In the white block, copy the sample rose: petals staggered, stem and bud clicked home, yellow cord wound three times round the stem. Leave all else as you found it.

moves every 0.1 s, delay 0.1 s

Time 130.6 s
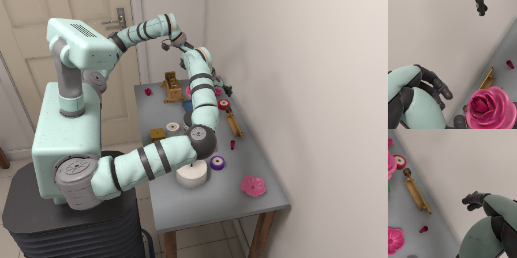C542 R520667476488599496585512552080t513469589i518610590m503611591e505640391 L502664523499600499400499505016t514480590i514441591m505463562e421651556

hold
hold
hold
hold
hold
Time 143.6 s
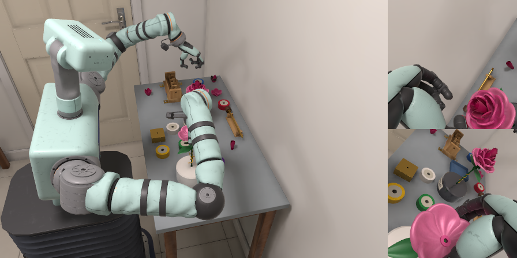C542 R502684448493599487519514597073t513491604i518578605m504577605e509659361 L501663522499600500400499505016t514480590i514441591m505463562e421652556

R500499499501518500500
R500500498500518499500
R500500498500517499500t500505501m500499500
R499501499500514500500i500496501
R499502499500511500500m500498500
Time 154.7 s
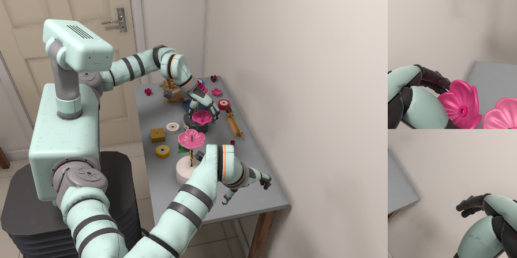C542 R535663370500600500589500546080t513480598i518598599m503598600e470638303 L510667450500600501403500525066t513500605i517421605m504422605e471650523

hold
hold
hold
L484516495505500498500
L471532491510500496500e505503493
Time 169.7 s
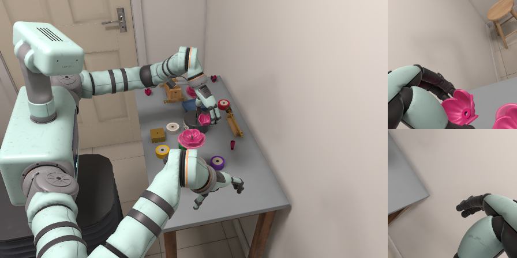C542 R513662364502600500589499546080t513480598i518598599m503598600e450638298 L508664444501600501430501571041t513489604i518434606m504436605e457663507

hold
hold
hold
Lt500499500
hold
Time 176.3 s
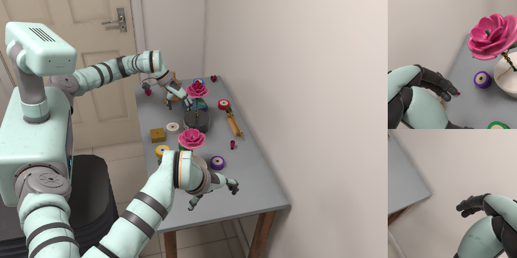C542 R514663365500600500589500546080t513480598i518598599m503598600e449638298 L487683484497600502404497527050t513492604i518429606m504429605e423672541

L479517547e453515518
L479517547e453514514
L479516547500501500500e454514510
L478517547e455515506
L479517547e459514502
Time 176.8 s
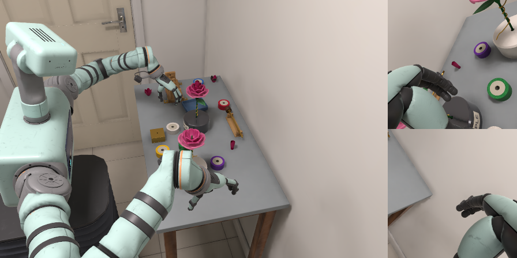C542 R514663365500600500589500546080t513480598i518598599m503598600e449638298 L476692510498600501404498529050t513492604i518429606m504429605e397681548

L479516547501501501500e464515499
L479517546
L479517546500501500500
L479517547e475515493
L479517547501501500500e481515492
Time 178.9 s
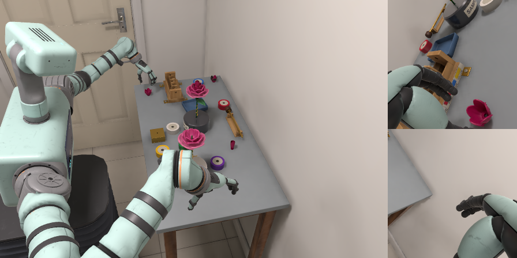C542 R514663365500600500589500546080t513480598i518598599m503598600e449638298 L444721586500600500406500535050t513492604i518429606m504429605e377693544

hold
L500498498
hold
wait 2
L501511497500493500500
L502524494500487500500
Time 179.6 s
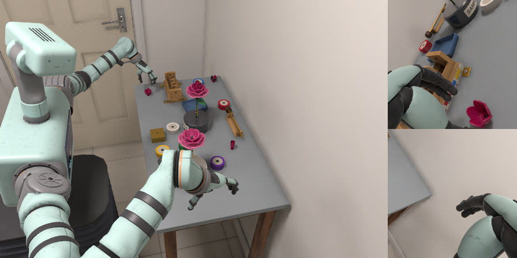C542 R514663365500600500589500546080t513480598i518598599m503598600e449638298 L445723585500600500405500531050t513492604i518429606m504429605e376694543

L501527495500491500500
L500522498501497500500
L500513499
L499503499500500500500
hold
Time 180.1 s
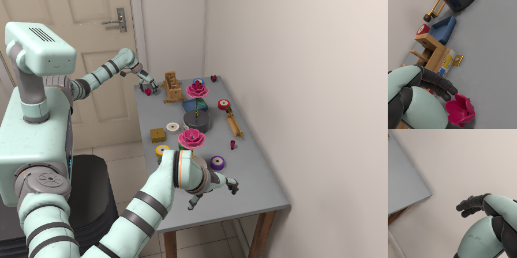C542 R514663365500600500589500546080t513480598i518598599m503598600e449638298 L445733584500600500403500523050t513492604i518429606m504429605e375700539

L499498499t500497500i500502500m500503500
Lt500491500i500508500m500508500
Lt500488500i500511500m500512500
Lt500496500i500505500m500505500
Lt500496499i500503499
Lt500496499i500502499m500501499
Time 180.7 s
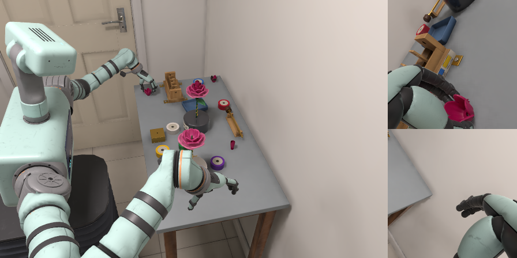C542 R514663365500600500589500546080t513480598i518598599m503598600e449638298 L445733584500600500403500523032t513483604i518438606m504438605e375700539

hold
Lt500501500i500501500m500502500
Lt500501500m499500500
Lt500498500i500501500
Lm500501500
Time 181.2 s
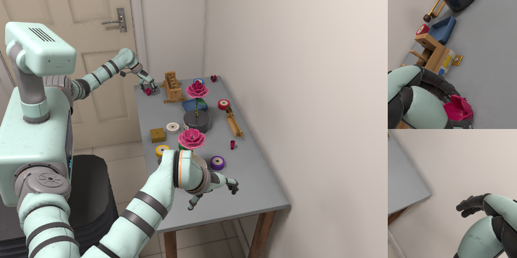C542 R514663365500600500589500546080t513480598i518598599m503598600e449638298 L445733584500600500403500523030t513482604i518440605m503439605e375700539

L499496499i500501500
L499484499i500502500
L500471498t500498500
L505462488
L511460477t500497500m500501500e496489506
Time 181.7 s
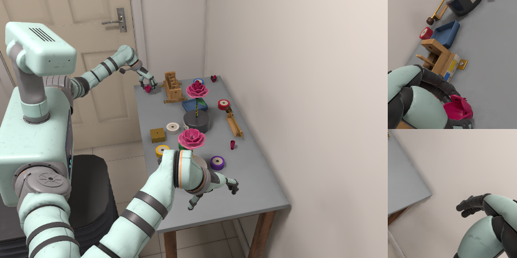C542 R514663366500600500589500546080t513480598i518598599m503598600e449638298 L446725583500600500403500523028t513480604i518440605m504439605e373696542

L516467465i500502500e498494503
L520475457m500502500e499497502
L522479453499501500500i500503500e502496502
L522480453t500497499e506495503
L522479453499501499500t500496499e509493504
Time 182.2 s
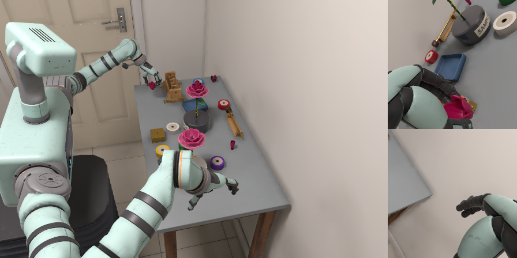C542 R514663365500600500589500546080t513480598i518598599m503598600e449638298 L456710562499600501403499523027t513480604i518441605m504440605e373693544

L522480453499501499500m500502499e513492506
L522480453e517490507
L522480453499501499500e521490506
L522479453e525487506
L522480453499501499500e528484506
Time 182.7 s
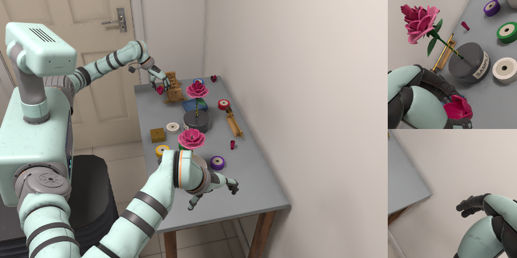C542 R514663365500600500589500546080t513480598i518598599m503598600e449638298 L468700537499600501403499525026t513479604i518442605m504441605e383686547

L522480453e533484504
L522479454499501499500e538486501
L522479454e540486499
L522479453499501499500e544487495
L522479453e547488491
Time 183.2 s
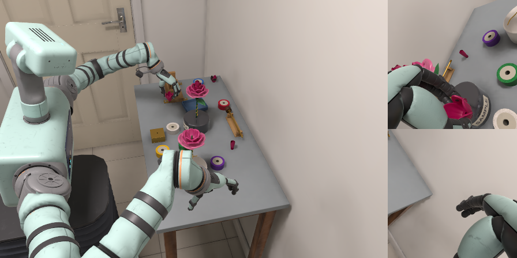C542 R514663365500600499589500546080t513480598i518598599m503598600e449638298 L481689511499600500403499526025t513479604i518442605m504441605e403677548

L522479453500501499500e549488487
L522479453e549488483
L522479453499501499500e548487479
L522479452e547486475
L522479453499501499500e545486471
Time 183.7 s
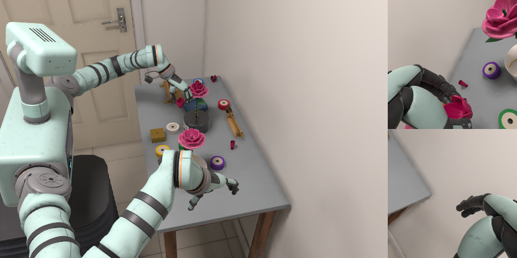C542 R514663365500600500589500546080t513480598i518598599m503598600e449638298 L493679486499600500404499527025t513479604i518442605m504441605e429669538

L522478453e543485468
L522479453500501499500e540484465
L522479453t501497500m500501500e537484462
L521479454500501499500i500502499
L517483461
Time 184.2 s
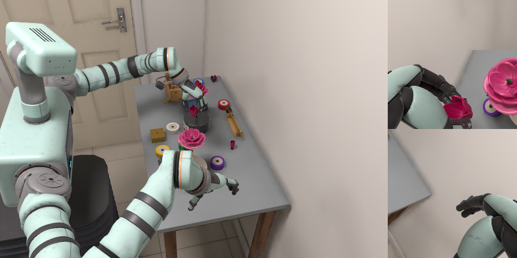C542 R514663365500600500589500546080t513480598i518598599m503598600e449638298 L505669460499600501404499528025t513479604i518442605m504441605e449659519

L513487471499501499500i499503499
L508490482
L504493490
L501496495
hold
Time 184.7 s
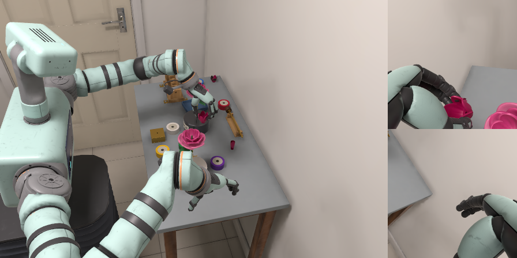C542 R514663365500600500589500546080t513480598i518598599m503598600e449638298 L511664448499600500404499529024t513479604i517442605m504441605e454655510

L499498500500500499500
hold
L496501500500501499500
L487510499501505499500
L478520498503508498500
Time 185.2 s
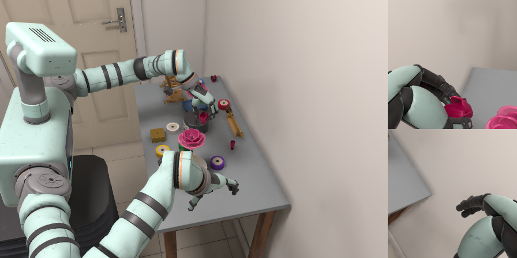C542 R514663365500600500589500546080t513480598i518598599m503598600e449638298 L510665448500600500405500531024t513479604i517443605m504441605e454657511

L477524498503508498500
L480523498502507499500e494523506
L488517499501505500500
L495511500
L498507500500503500500
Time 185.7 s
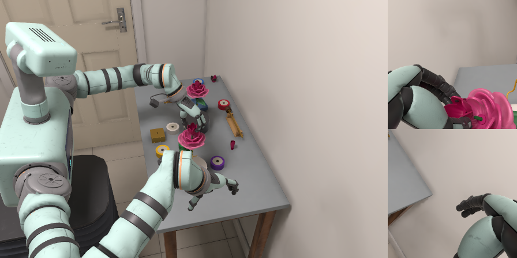C542 R514663365500600500589500546080t513480598i518598599m503598600e449638298 L501676447503600504409501542024t513478604i517443605m504441605e451667515

L499503500500507500500
L499501501500512500500t499497499i501501500
L498500501500516500500
L498500502500518500500
L498500501500518500500
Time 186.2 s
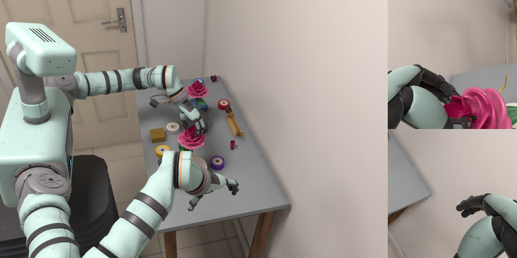C542 R514663365500600500589500546080t513480598i518598599m503598600e449638298 L501678446504600504420501560023t513478604i518442605m504441605e450671515

L499500501500518500500e500511495
L499501501500517501500
L499502501500515501500
L498501501500511500500t500498500i500502500m500501500
L498500501500506499500
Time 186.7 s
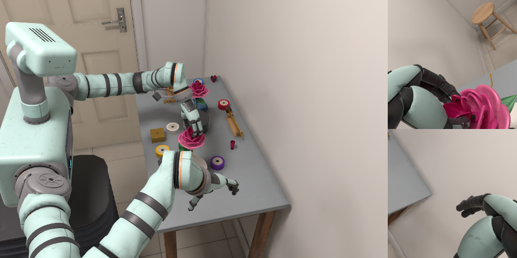C542 R514663365500600500589500546080t513480598i518598599m503598600e449638298 L501680447504600502443501582023t512478604i518442605m504441605e449675514

hold
hold
Lm500502500
Lt501497500
L499499501i499502500
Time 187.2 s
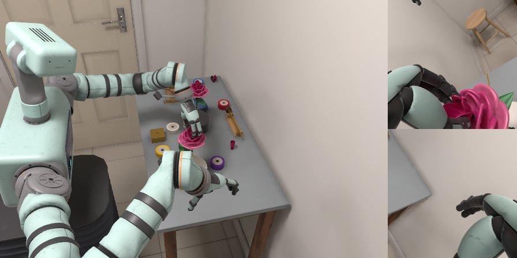C542 R514663365500600500589500546080t513480598i518598599m503598600e449638298 L501680447505600502445501584023t512478604i518443605m504442605e449675514

L498499502m500501500
Lt500498500
Lt500499500i500501500
hold
Lm500500499
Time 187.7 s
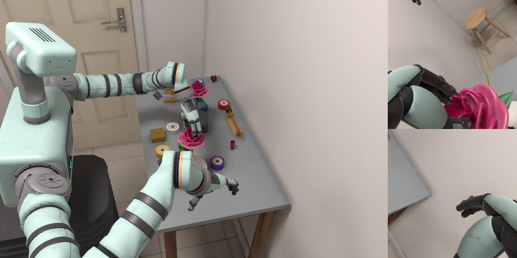C542 R514663365500600500589500546080t513480598i518598599m503598600e449638298 L501680447505600502445501584023t513478605i518443606m504442605e449675514

L499500501t500499500
L499501501
Li500500499m500500501
Lt500499500i500499500m500500501
L498499500t500501500m500499500
Lt500502500i500498501m500498500
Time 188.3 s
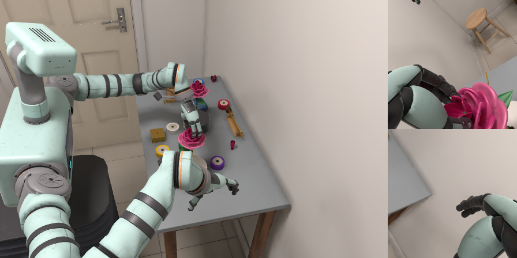C542 R514663365500600500589500546080t513480598i518598599m503598600e449638298 L501681447505600502445501584024t513478605i518442605m503441606e449676514

Lt500503500i500498500m500498500
Lt500503500i500497500m500497500
Lt500508500i500492500m500492500
Lt500508500i500492500
hold
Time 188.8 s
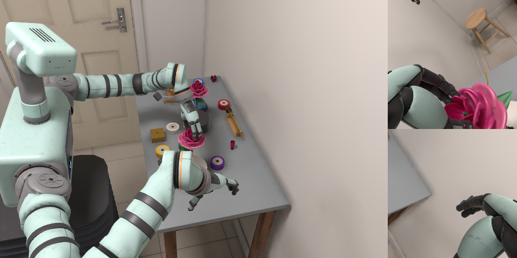C542 R514663365500600500589500546080t513480598i518598599m503598600e449638298 L501681447505600502445501584036t513484605i518436606m503435606e449676514

hold
hold
Li500500499
hold
hold
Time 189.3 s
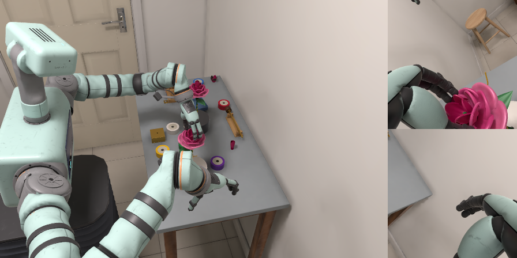C542 R514663365500600500589500546080t513480598i518598599m503598600e449638298 L501681447505600502445501584044t512489605i518432605m503432606e449676514

hold
L499485501t500499500i500501501m500501500
L500473502500499500500t500495499i500503500m500502499
L508477508500494500500t500498500m500503500
L516489515499488500500t500498500i500501500m500501500
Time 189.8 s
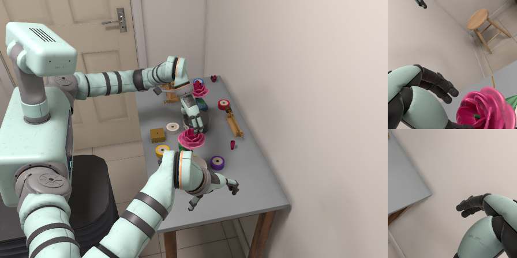C542 R514663365500600500589500546080t513480598i518598599m503598600e449638298 L503673448505600503442501581040t513486604i518434605m503434605e451669514

L520505519499484501500t500496500i500502500m500502500e499505500
L522518521499482500500t500499500i500501500m500501500
L523524521499481500500t500496500i500503500m500502500
L523525520500482500500t500501500i500501500
L523525520500482499500
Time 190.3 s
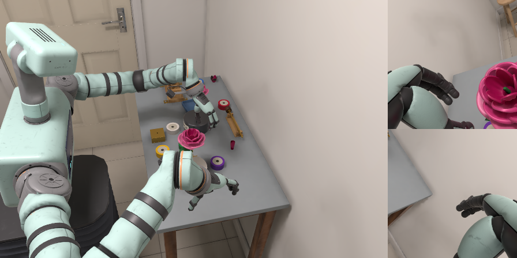C542 R514663365500600500589500546080t513480598i518598599m503598600e449638298 L516682459502600502419501558035t513484605i518437605m503436605e449674515

L523525520500482499500
L523526520500482500500
L523526520499481500500
L523525520499481499500
L523525520500482499500
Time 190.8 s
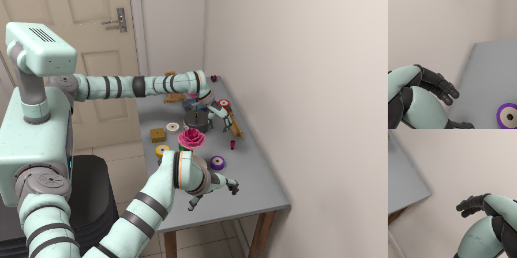C542 R514663365500600500589500546080t513480598i518598599m503598600e449638298 L530697470501600501404501527036t513485605i518436605m503436605e449679513

L523525520500482499500
L523525520500482499500
L523525520500482500500
L522524519500482500500
L517520516500485499500
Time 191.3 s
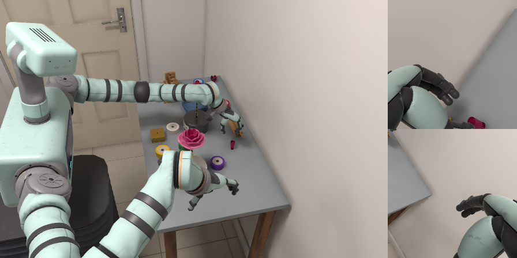C542 R514663365500600500589500546080t513480598i518598599m503598600e449638298 L543711480499600500400499493036t513485605i518436605m503436605e452681505

L513515513500489499500
L508509508500492499500
L504505505500495499500
L501502503
hold
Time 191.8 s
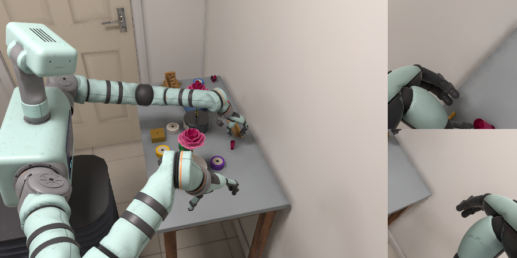C542 R514663365500600500589500546080t513480598i518598599m503598600e449638298 L548716484500600500402500480036t513485605i518436605m503436605e454680501

hold
L495514502
L492528503501499499500
L494528503
L497520502500500500500
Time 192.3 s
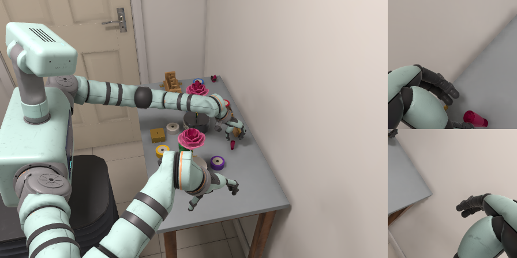C542 R514663365500600500589500546080t513480598i518598599m503598600e449638298 L546726485501600501402501479036t513485605i518436605m503436605e452685502

L498510501
hold
hold
Lt500497500i500502500m500503500
Lt500495500i500505500m500505500
Lm500505500
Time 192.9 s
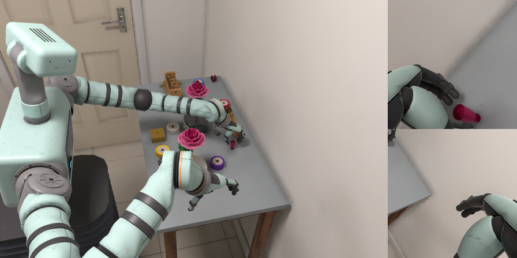C542 R514663365500600500589500546080t513480598i518598599m503598600e449638298 L546729485500600500402500479034t513484605i518437605m503438605e451686501

Lt500495500i500505500m500505500
Lt500496500i500504500m500505500
Lt500496500i500504500m500505500
Lt500495500i500505500m500505500
Lt500495500i500505500m500505500
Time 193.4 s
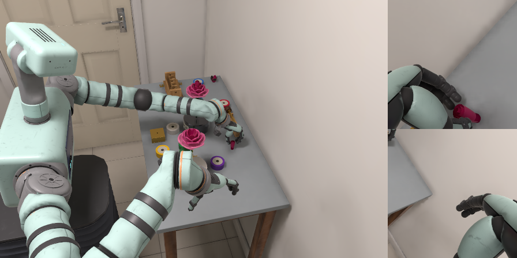C542 R514663365500600500589500546080t513480598i518598599m503598600e449638298 L546729485500600500402500479020t513478605i518444605m504446605e451686501

Lt500495500i500505500m500505500
Lt500500499i499500500m500505500
Lt500497499i500501499m500501499
hold
Lm500499499
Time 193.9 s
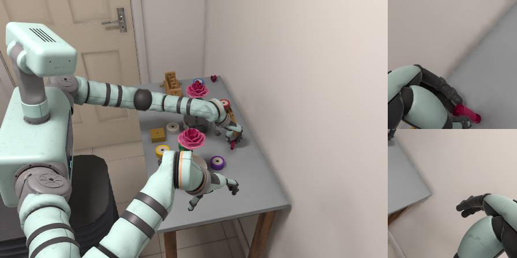C542 R514663365500600500589500546080t513480598i518598599m503598600e449638298 L546729485500600500402500479015t513476605i518447605m503450606e451686501

hold
hold
L498485500
L497470499
L493458496500501500500
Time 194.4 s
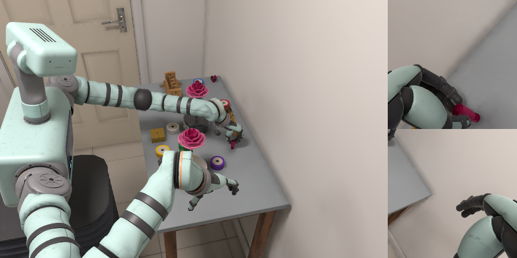C542 R514663365500600500589500546080t513480598i518598599m503598600e449638298 L546725485500600501402501480015t513475605i518447605m503448605e452684502

L487452490500503500500
L480453483500505500500
L474457479500506501500
L471459477499506501500
L471459476499506501500e501490506
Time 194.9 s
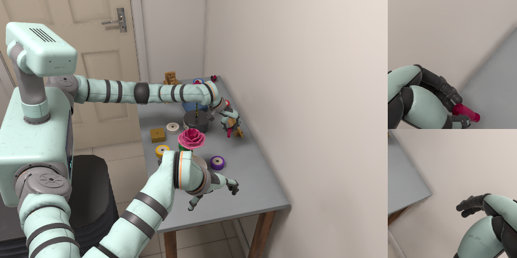C542 R514663365500600500589500546080t513480598i518598599m503598600e449638298 L537701477501600501401501487015t513475604i518447605m503448605e451681508

L471459475500507501500e503486504
L471460475500507501500
L471459475500507501500
L471459476500507501500
L471459476500507501500
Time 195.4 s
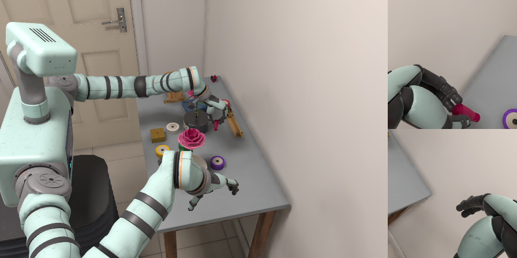C542 R514663365500600500589500546080t513480598i518598599m503598600e449638298 L521680463501600501400501500015t513475604i518447605m503448605e453672509

L471460477499506501500
L475467480499505501500
L481474485500504501500
L487482491500503501500
L492489494
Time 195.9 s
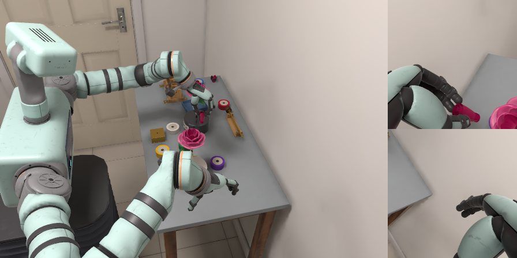C542 R514663365500600500589500546080t513480598i518598599m503598600e449638298 L509663453501600501400501509015t513475604i518447605m503448605e455659509

L496494498
L498497500500501500500
hold
hold
L488514492
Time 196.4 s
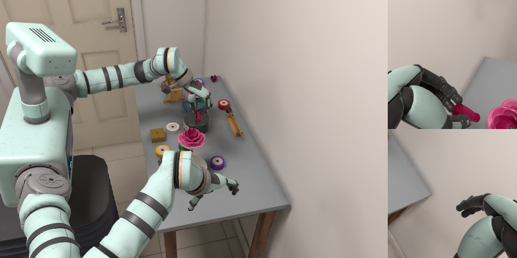C542 R514663365500600500589500546080t513480598i518598599m503598600e449638298 L508661452500600501401500511015t513475604i518447605m503448605e455658509

L479528484501500500500e499519499
L484527488
L492519495
L497510499500503500500
L498504501500507500500
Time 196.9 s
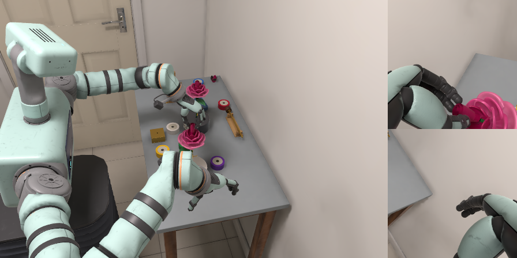C542 R514663365500600500589500546080t513480598i518598599m503598600e449638298 L502673447500600502401500511015t513475604i518447605m503448605e454666509

L498501501500512500500
L498500500500516500500
L499499500500518500500e497519496
L499500501500518500500
L498500501500518500500
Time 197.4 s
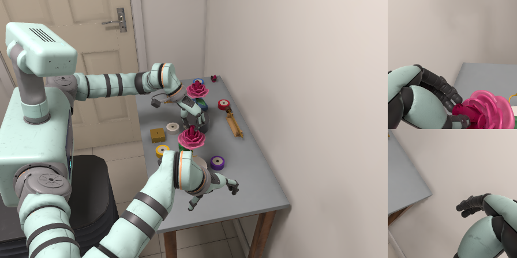C542 R514663365500600500589500546080t513480598i518598599m503598600e449638298 L502674447501600502407500538015t513475604i518447605m503448605e453674508

L498500500500517500500
L498501500500514500500
L498501501500511499500
L498501501499507500500
hold
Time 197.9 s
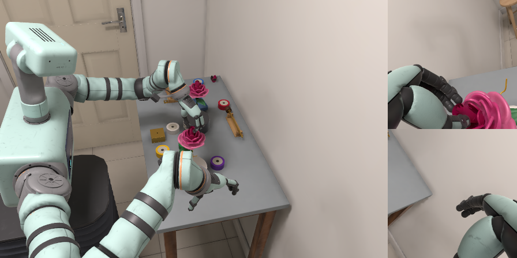C542 R514663365500600500589500546080t513480598i518598599m503598600e449638298 L502675446502600501421501561015t513475604i518447605m503448605e452678508

L499498501500500500500
hold
hold
L498500500
L498502500t501498500m500501500
